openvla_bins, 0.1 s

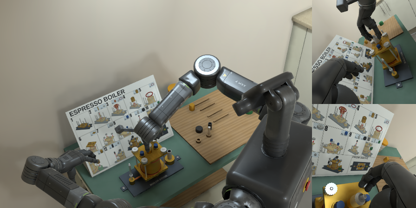R -29 155 1483, 2 72 69, 10 -69 72, 39, tips 15 20 125, 24 74 126, 6 74 125, -10 41 65, -21 39 59. L -257 247 1363, 24 57 79, -60 73 -34, 96, tips 15 12 123, 21 -106 124, 4 -106 125, -13 -107 122, -28 -104 102. Base. Camera 1281, -6 -75 -66

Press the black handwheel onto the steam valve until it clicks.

129 117 120 128 128 128 119 128 128 128 128 128 128 128 128 128 128 128 128 128 128 128 128 128 128 128 128 128 255 128 128 128 128 128 128 128 128 128 128 128 128 128 128 128 128 128 128
